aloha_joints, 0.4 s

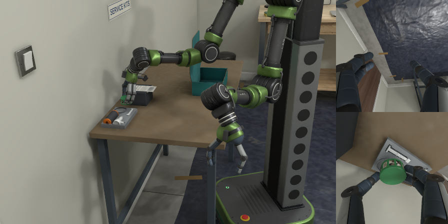R joints -14 25 76 -41 -85 -84, 685 -143 890, 31 6 -95, -22 98 -1, 49, tips 0 -32 145, 12 34 146, -12 33 146. L joints 36 9 101 -40 -101 -88, 421 550 894, 18 13 -98, -70 71 -3, 79, tips 0 48 146, 12 -48 147, -12 -48 147. Torso joints 657. Base. Camera 788 1547 1596, -16 -89 -43, -98 20 -4
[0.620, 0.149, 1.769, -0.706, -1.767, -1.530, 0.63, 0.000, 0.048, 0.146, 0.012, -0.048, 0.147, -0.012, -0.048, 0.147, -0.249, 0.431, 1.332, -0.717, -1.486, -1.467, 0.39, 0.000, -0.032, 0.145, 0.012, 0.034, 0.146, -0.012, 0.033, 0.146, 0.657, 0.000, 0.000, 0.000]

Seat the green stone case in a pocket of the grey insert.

[0.621, 0.148, 1.772, -0.705, -1.767, -1.531, 0.63, 0.000, 0.049, 0.146, 0.012, -0.048, 0.147, -0.012, -0.048, 0.147, -0.211, 0.524, 1.120, -0.714, -1.398, -1.366, 0.27, 0.000, -0.019, 0.142, 0.012, 0.023, 0.145, -0.012, 0.023, 0.144, 0.657, 0.000, 0.000, 0.000]
